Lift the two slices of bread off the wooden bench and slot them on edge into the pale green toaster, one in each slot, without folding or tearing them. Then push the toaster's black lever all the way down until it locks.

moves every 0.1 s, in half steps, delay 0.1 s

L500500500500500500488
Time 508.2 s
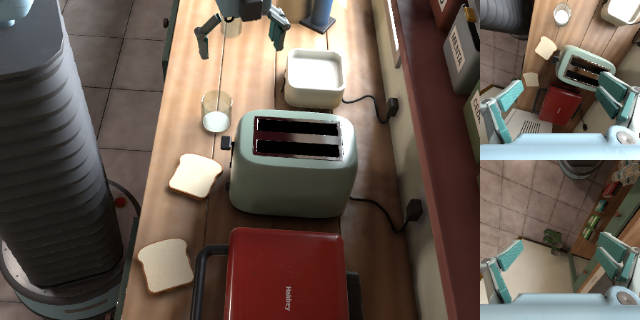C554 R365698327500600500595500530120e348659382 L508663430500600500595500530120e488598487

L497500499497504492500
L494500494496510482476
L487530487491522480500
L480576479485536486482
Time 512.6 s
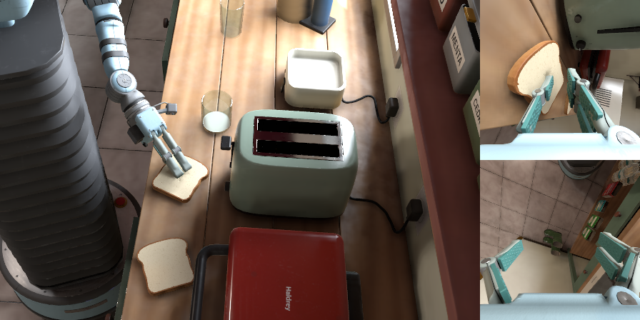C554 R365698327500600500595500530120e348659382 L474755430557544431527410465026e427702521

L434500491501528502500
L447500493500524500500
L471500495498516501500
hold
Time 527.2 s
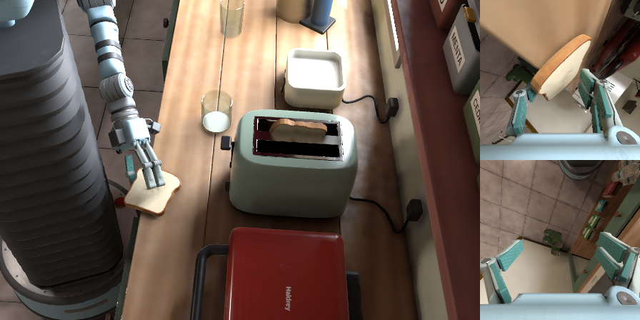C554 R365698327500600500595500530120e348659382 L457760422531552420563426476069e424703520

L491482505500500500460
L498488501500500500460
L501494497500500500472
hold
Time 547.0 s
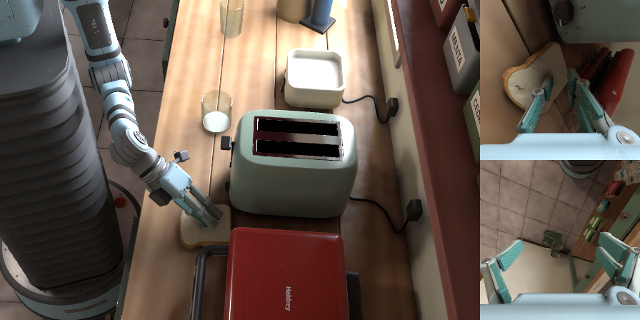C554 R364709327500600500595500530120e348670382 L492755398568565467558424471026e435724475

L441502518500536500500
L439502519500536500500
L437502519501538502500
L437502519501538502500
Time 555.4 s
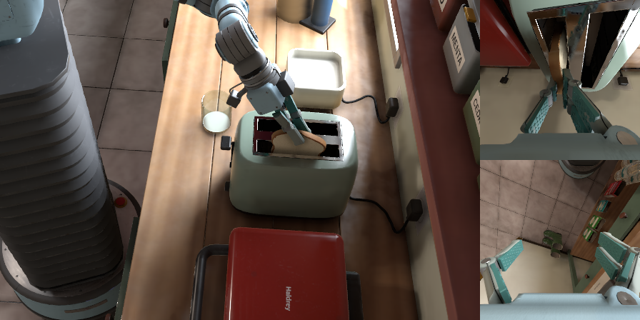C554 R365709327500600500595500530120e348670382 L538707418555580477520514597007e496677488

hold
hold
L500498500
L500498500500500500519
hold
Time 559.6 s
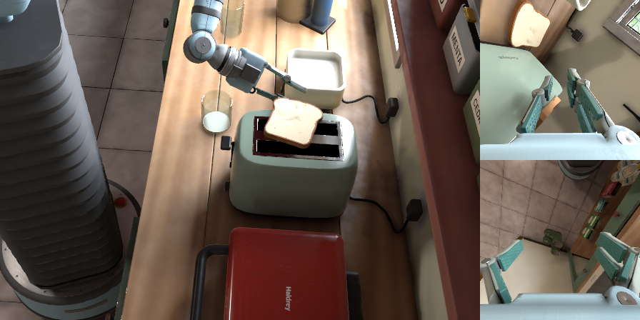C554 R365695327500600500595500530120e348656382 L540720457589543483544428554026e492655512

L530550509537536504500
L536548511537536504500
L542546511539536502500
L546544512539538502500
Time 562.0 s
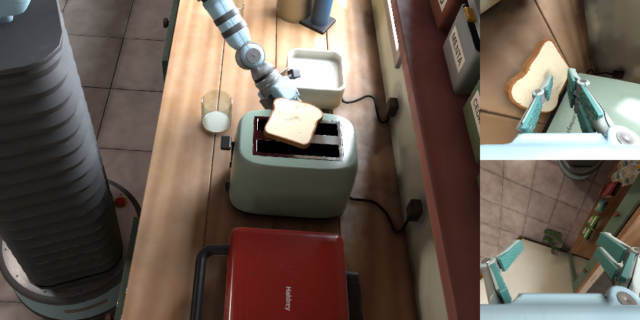C554 R365695327500600500595500530120e348656382 L551755460562562453544422455026e480678512

L429502520504518511500
L429502528506520511500
L436502535505516509500
L438502542502512506500
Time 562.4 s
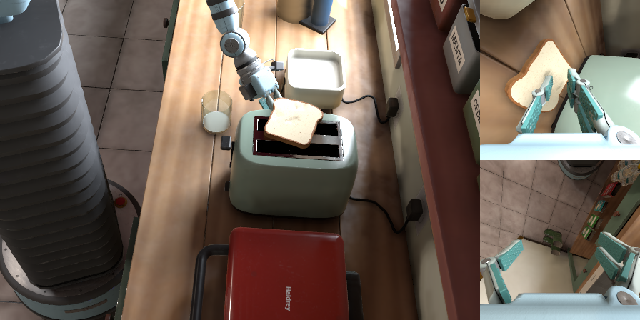C554 R365695327500600500595500530120e348656382 L536755466551568448543427447026e481668521

L447500554498500501500
L452500565492488496500
L458500569486474490500
L459502573483464487500
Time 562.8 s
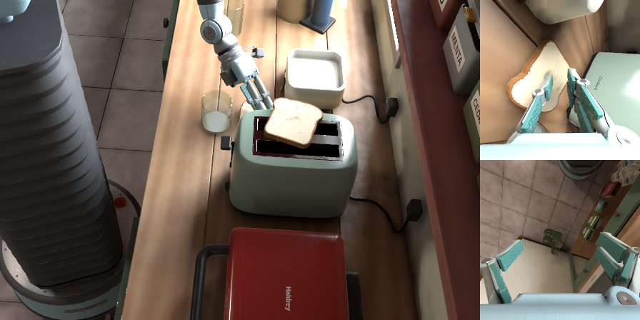C554 R365695327500600500595500530120e348656382 L525755478554566448544425451026e479663527

L457502572485460486500
L451502566487458486500
L443502555492458488500
L435502545495460491500
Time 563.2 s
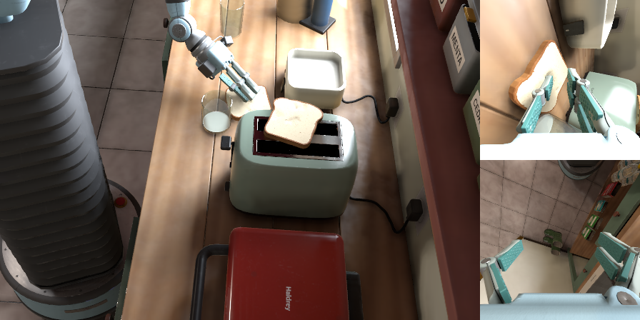C554 R365695327500600500595500530120e348656382 L515755493575553461547415474026e463669537

L433502533496468495500
L434502523497474499500
L447502512500482500500
L464502506501490502500
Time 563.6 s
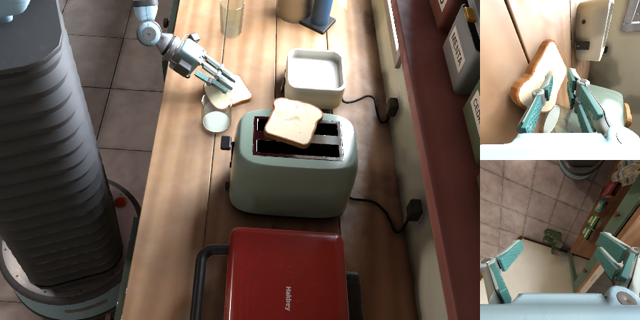C554 R365695327500600500595500530120e348656382 L501755499584550478548413487026e446674542

L484502501501496502500
L496502501
hold
hold
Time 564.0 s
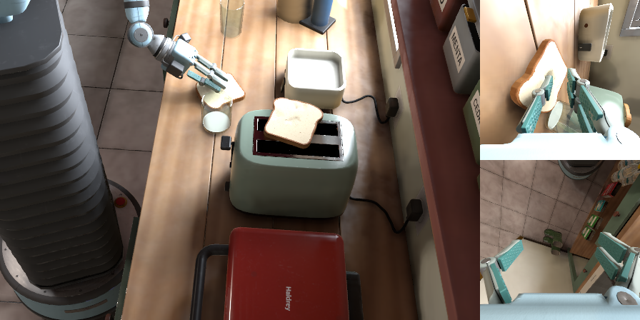C554 R365695327500600500595500530120e348656382 L498755499584550480549414488026e441676542

L487500500500498500500
L472500497501496502500
L451500492501494502500
L435502489499494503500
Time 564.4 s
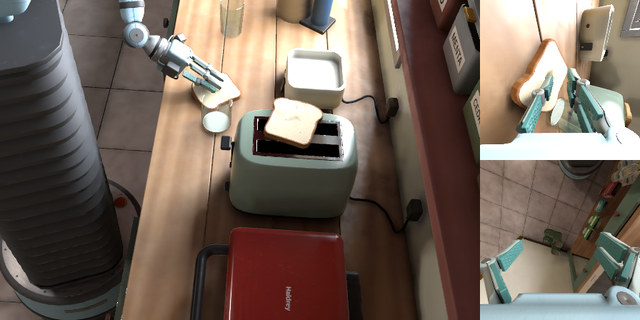C554 R365695327500600500595500530120e348656382 L493755499584551482550414489026e438676543

L430500482499498504500
L431500473500502506500
L438502462501508508500
L446502449501516510500
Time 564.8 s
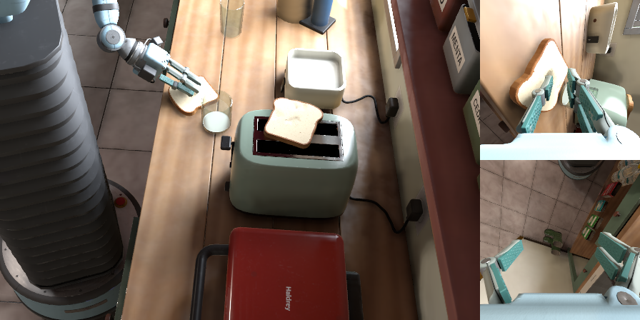C554 R364695327500600500595500530120e348656382 L478755494583554484553416489026e423679542

L458502438502526512500
L467502427502532512500
L477500421502536512500
L484500417502538512500
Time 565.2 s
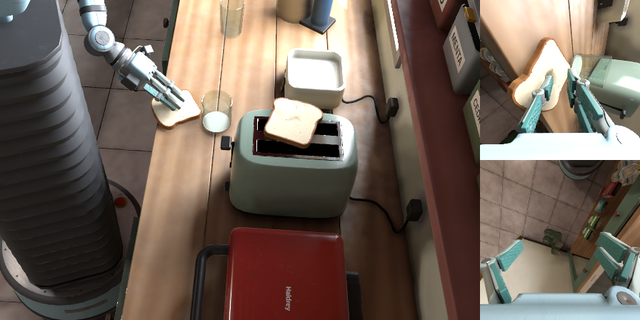C554 R364695327500600500595500530120e348656382 L470755480574560471556420477026e415680540

L490500417503540509500
L496500419503540508500
L497500417503540508500
L499500418504540505500
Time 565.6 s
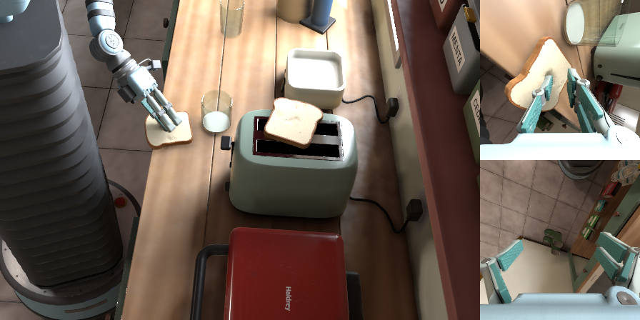C554 R364695327500600500595500530120e348656382 L467755463559566454552425459026e421683538

L497500418503540503500
L495500417503540503500
L493500418504540505500
L490500421504540505500
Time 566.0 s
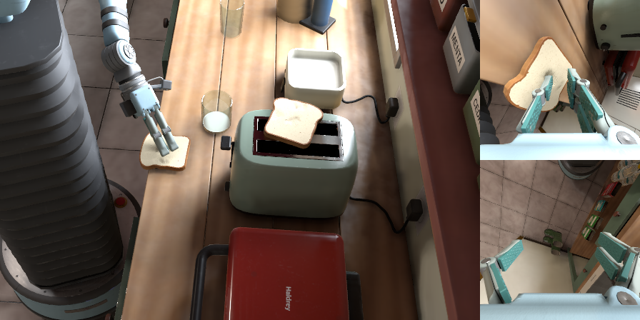C554 R365695327500600500595500530120e348656382 L467756445543569441539427443026e430690533

L489500424503538503500
L489500430503534503500
L491500448503526503500
L493500468501516504500
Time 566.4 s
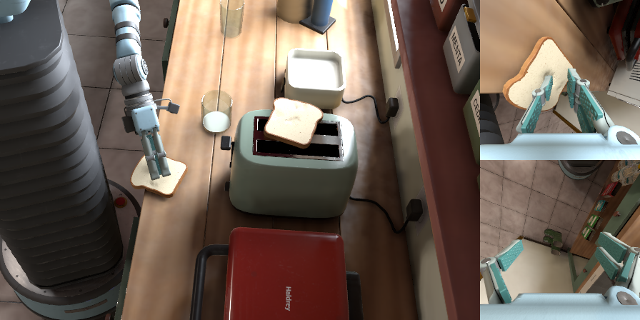C554 R365695327500600500595500530120e348656382 L464756429525571435524430433026e439696524

L497500484501510502500
hold
hold
L500476500
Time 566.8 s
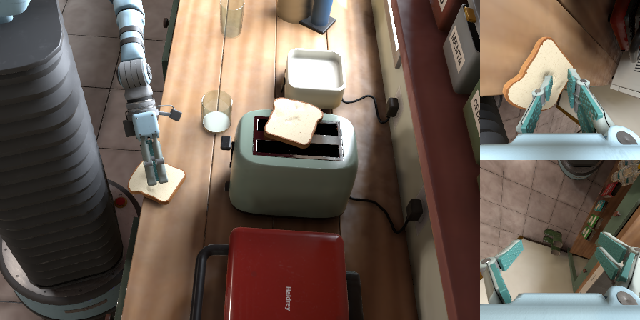C554 R365695327500600500595500530120e348656382 L464756426520572434520431431026e442698521

L501452502
L506450506502502493500
L513460513507506483503
L523462524512510468500
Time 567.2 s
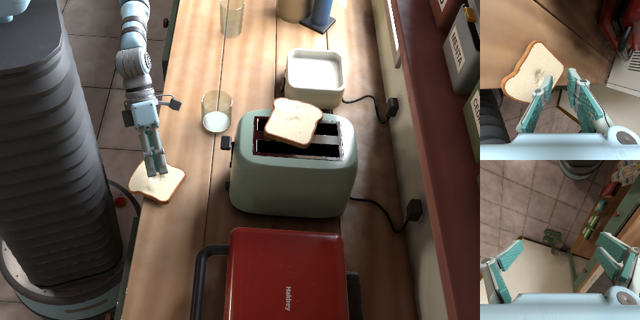C554 R365695327500600500595500530120e348656382 L464747427522572434517431430026e446695523

L533462533517512456505
L539464540518510454500
L544464542519508451500
L551464544520506449500
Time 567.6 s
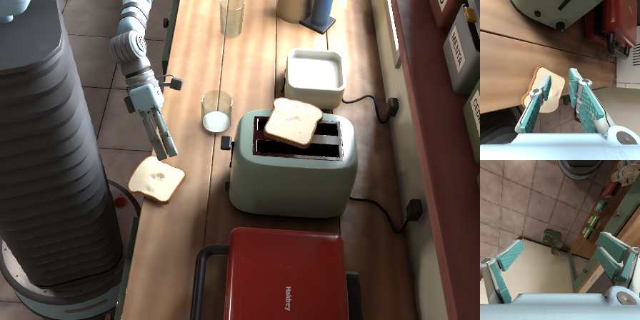C554 R365695327500600500595500530120e348656382 L472738435539571441490440421031e449690527

L553466545521502450500
L556466546520500449500
L558464546522500448504
L556464546522500448500
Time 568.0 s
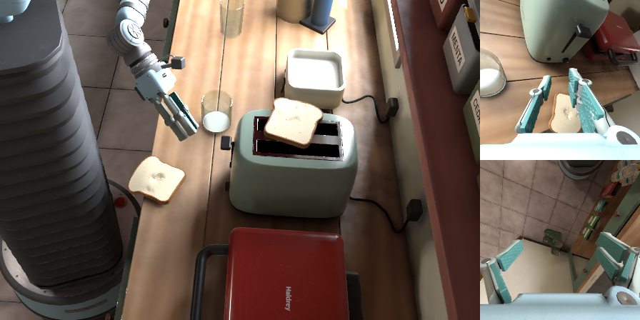C554 R365695327500600500595500530120e348656382 L483731444561561450469460414031e450686532

L555466544520500449505
L555466543520500449500
L554466541522500448500
L551470538522502448500
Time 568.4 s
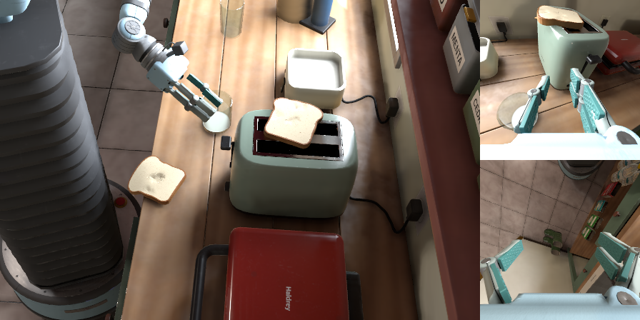C554 R365695327500600500595500530120e348656382 L495724453579543457458488410036e452681535

L547472533521506450503
L542476530521508450500
L541478526523510450500
L537484521524512452500
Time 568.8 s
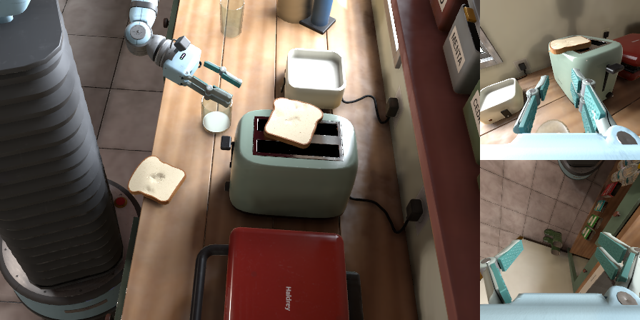C554 R365695327500600500595500530120e348656382 L505718460588519457454519413039e455677537

L536488517524516454500
L534492514526520457500
L533496510526522459504
L530500507525522462500
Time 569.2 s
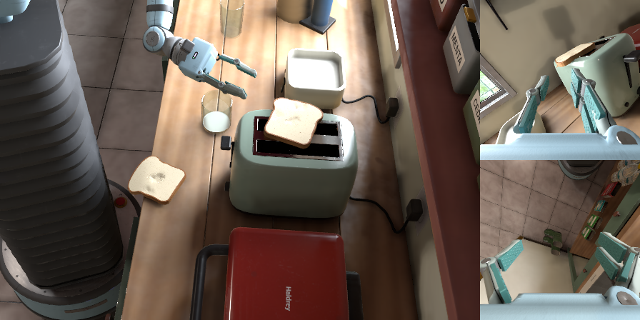C554 R365695327500600500595500530120e348656382 L513716463584499446453550427039e460674536

L530500507528522463500
L531500504529524462500
L528502503528526465500
L530502500529528467500
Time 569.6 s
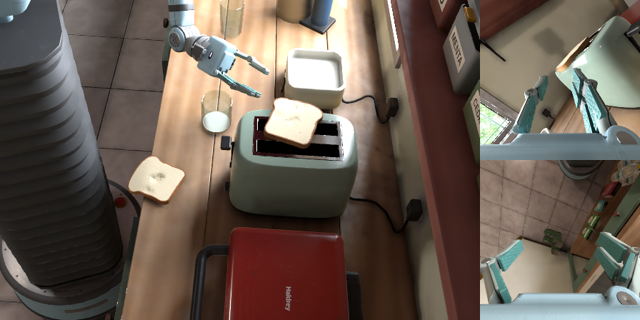C554 R365695327500600500595500530120e348656382 L519716464570490430459575448043e467671534

L531500498529526469500
L530498496529526469500
L530496494529526469500
L528494490527528468500
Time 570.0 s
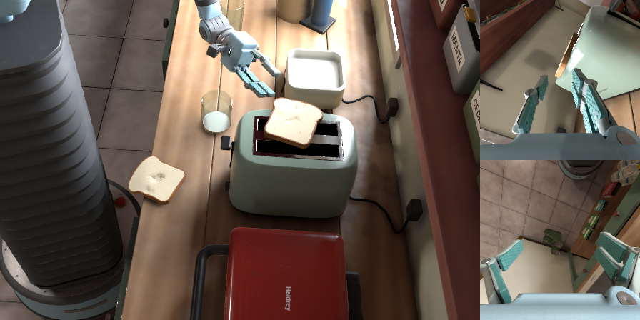C554 R365695327500600500595500530120e348656382 L526716464550492414472593475043e474667530

L528490488527528468500
L527486486528528469500
L525482481526528470500
L522482478519524475500
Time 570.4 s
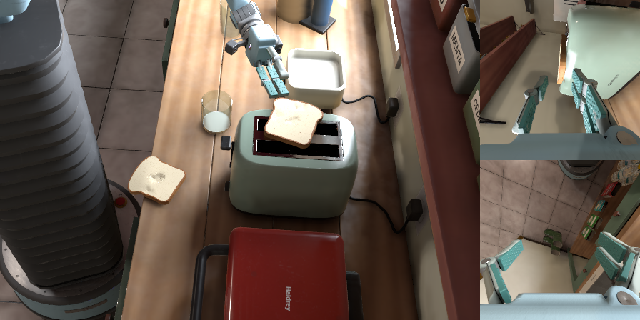C554 R365695327500600500595500530120e348656382 L532714461528502404493600500043e482663524

L519486481511516483500
L511490488506506492500
L503496497
hold
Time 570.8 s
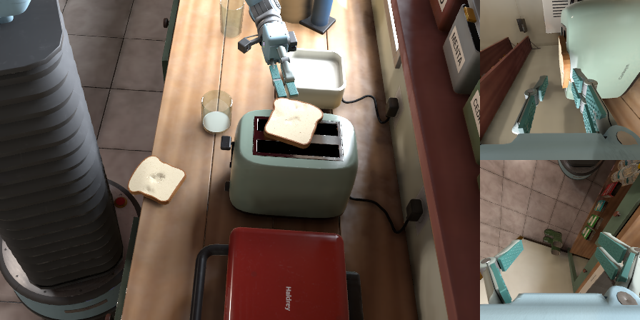C554 R365695327500600500595500530120e348656382 L536711457519508402504600509043e486661519

hold
L502500482
L508502461
L510504454
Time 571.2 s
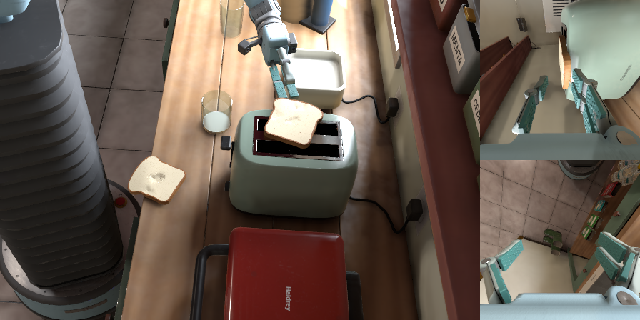C554 R365695327500600500595500530120e348656382 L536711455519507402504600508043e486661519

L510504461
L506502475
L504502488500500500483
L503506490
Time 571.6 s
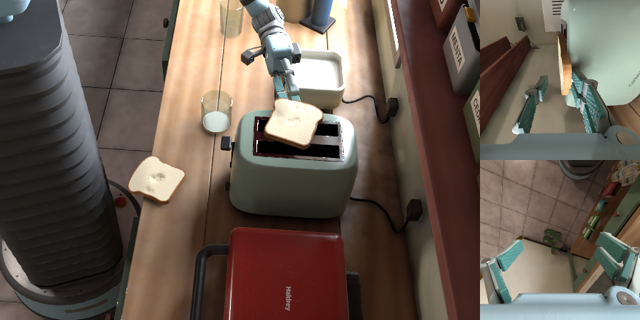C554 R365695327500600500595500530120e348656382 L538712449519507402504600508043e486664516

L504508488500500500465
L504502488
L503494490
L500494494
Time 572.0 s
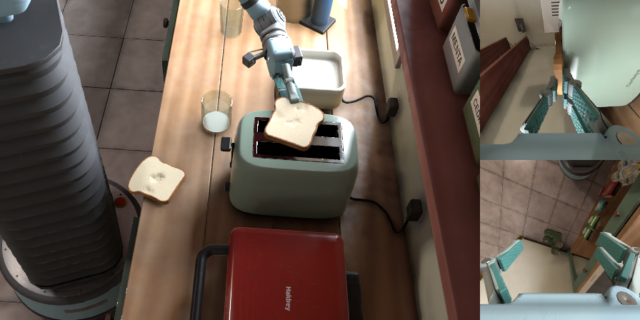C554 R365695327500600500595500530120e348656382 L538713448518508402504600509008e486666515

hold
hold
hold
hold
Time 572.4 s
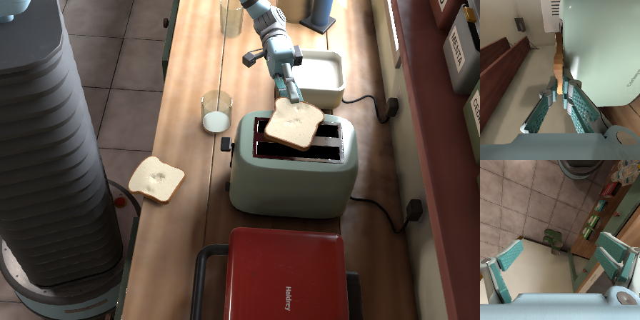C554 R365695327500600500595500530120e348656382 L538713448518508402504600509008e486666515

L498498501
L498500505
L499500509
L499500509
L498504511
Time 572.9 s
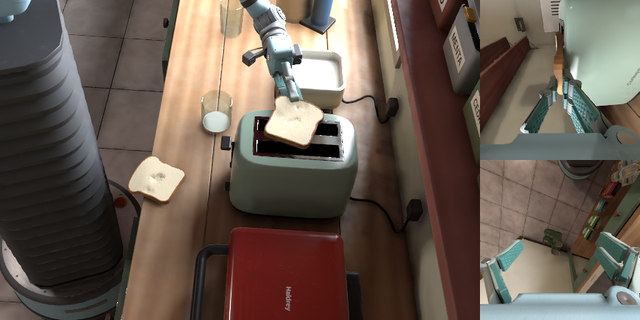C554 R365695327500600500595500530120e348656382 L538713449519508402504600508007e486666516

L498506513
L500508517
L500508519
L498504513
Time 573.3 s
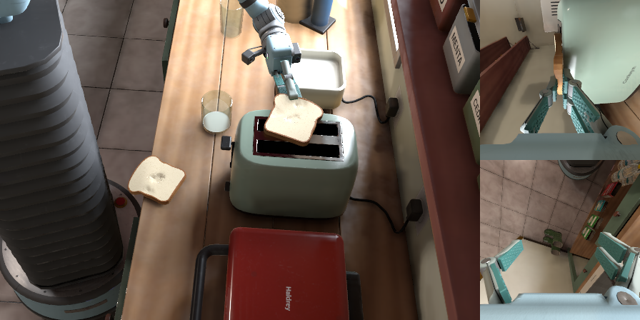C554 R365695327500600500595500530120e348656382 L538714452519507402504600508007e485668516

R498500501
hold
hold
hold
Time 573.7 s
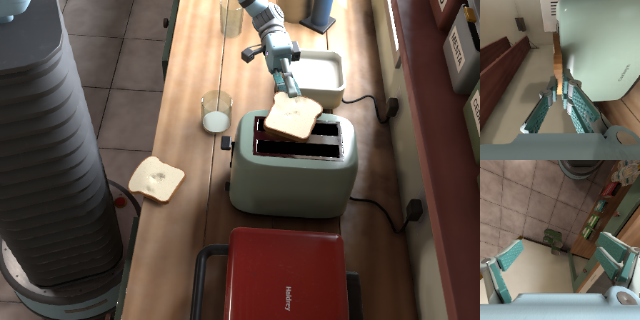C554 R365695327500600500595500530120e348656382 L538715454519507402504600508007e484668516

L500500500
L500500500500500500525
hold
hold
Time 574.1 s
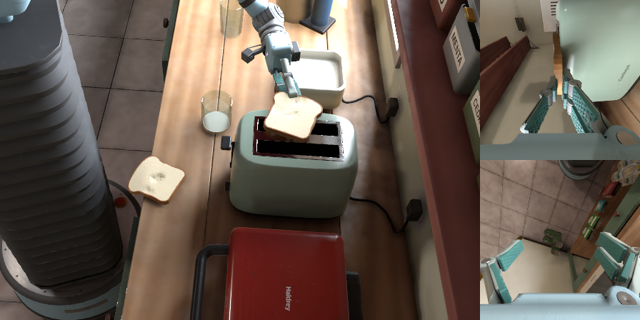C554 R365695327500600500595500530120e348656382 L538715454519507402504600508011e484669516

R500500500
hold
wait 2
L502500499
L504498492
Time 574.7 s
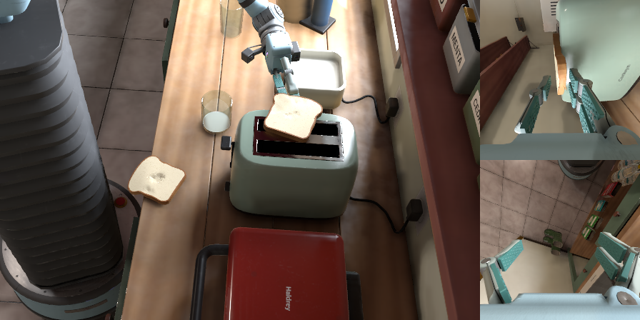C554 R365695327500600500595500530120e348656382 L538715454519507402504600508032e484669516

L509498482
L511498482
L507498489
L502496495500500500476
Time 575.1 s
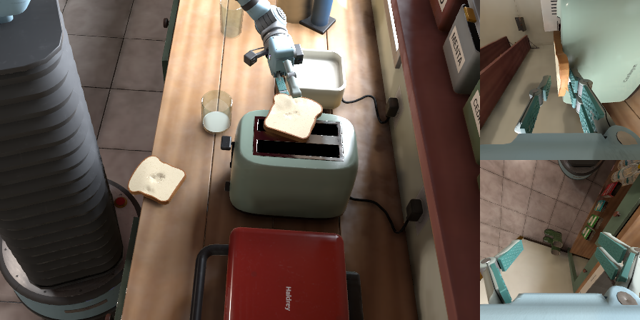C554 R365695327500600500595500530120e348656382 L539714451519507402504600508032e485670514

L500494500
L498494501
hold
L500498500
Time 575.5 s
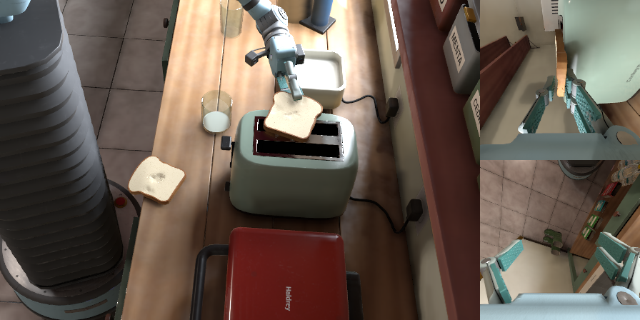C554 R365695327500600500595500530120e348656382 L540714450519507402504600508008e485669514

hold
hold
hold
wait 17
L500498500501498502500
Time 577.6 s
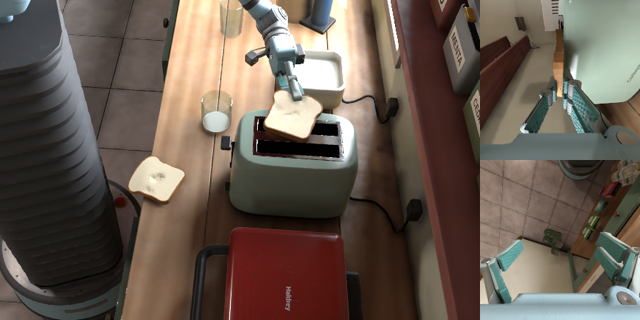C554 R365695327500600500595500530120e348656382 L540713450519507402504600508007e485669514

L500492500496496508500
L500488500488492515500
L501484497481488524500
L501480497477486531500
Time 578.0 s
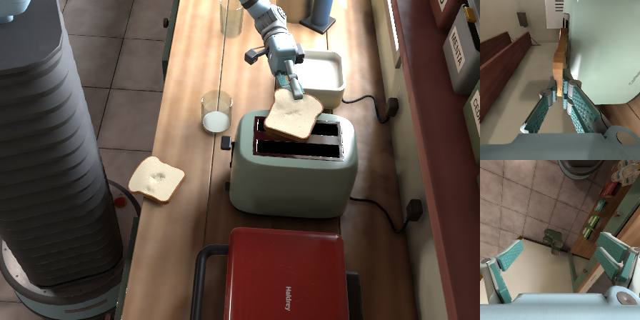C554 R365695327500600500595500530120e348656382 L540712450521505402498600504007e485667515

L499482498476486534500
L499484498474486536500
L499486498476488536500
L499488496476490536500
